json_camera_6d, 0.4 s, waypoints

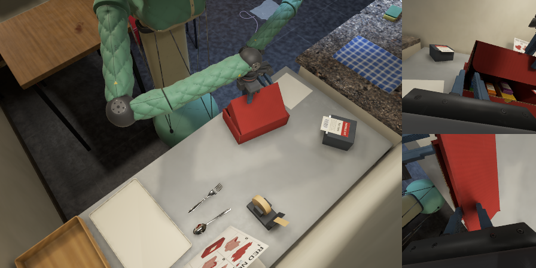R 197 -157 1215, 8 56 83, 40 74 -54, 34. L 317 -226 1317, 43 80 -41, -90 38 -19, 20. Base. Camera 1151, -5 -51 -86
{"right": {"position": [0.197, -0.157, 1.215], "rotation": [0.913, -0.373, 0.166, 0.401, 0.741, -0.538], "gripper": 0.034}, "left": {"position": [0.317, -0.226, 1.317], "rotation": [-0.004, -0.455, -0.891, -0.904, 0.383, -0.191], "gripper": 0.020}, "base": [0.000, 0.000, 0.000]}

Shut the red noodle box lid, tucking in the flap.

{"right": {"position": [0.190, -0.154, 1.257], "rotation": [0.913, -0.376, 0.160, 0.362, 0.562, -0.743], "gripper": 0.032}, "left": {"position": [0.309, -0.239, 1.325], "rotation": [-0.004, -0.456, -0.890, -0.904, 0.382, -0.192], "gripper": 0.020}, "base": [0.000, 0.000, 0.000]}
